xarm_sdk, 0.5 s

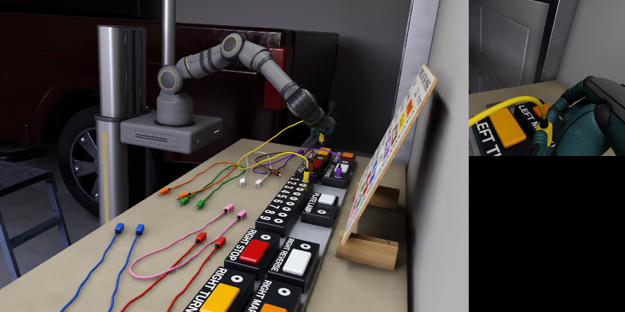R 589 2 113, -20 54 -82, 82 54 16, 3, tips 15 27 90, 15 49 92, 6 37 53. Base. Camera 775 -1322 432, -32 90 -29, 93 36 6
arm.set_servo_cartesian([589.0, 2.2, 112.8, 168.6, -33.7, 129.8])
arm.set_gripper_position(36)
arm.move_thumb(15.4, 27.4, 90.3)
arm.move_index(15.2, 49.4, 91.9)
arm.move_middle(5.6, 37.3, 53.2)
base.move(0.0, 0.0, 0.0)

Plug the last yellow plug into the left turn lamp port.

arm.set_servo_cartesian([589.3, -7.0, 72.5, 179.9, -45.0, 106.6])
arm.set_gripper_position(0)
arm.move_thumb(16.9, 44.3, 79.7)
arm.move_index(19.1, 31.9, 80.0)
arm.move_middle(5.6, 37.3, 53.1)
base.move(-0.1, 0.3, 0.0)
